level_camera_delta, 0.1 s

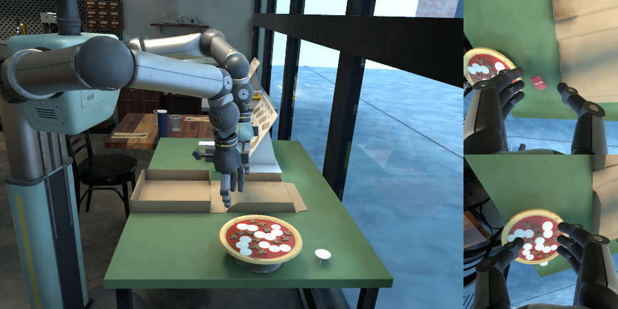R 16 466 908, 10 99 12, 18 -13 97, 55, tips 0 -38 145, 23 36 147, 0 35 146, -23 35 146. L 53 463 1100, 6 99 -16, 21 14 97, 55, tips 0 37 145, 23 -36 147, 0 -35 147, -23 -36 147. Base. Camera 1459, 2 36 93, 100 -4 0

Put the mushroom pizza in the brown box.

R507503486504500500498t500500500i500499500m500500500r500500500 L507503490496500502498t500498499i500502500m500501500r500500500 B500500500
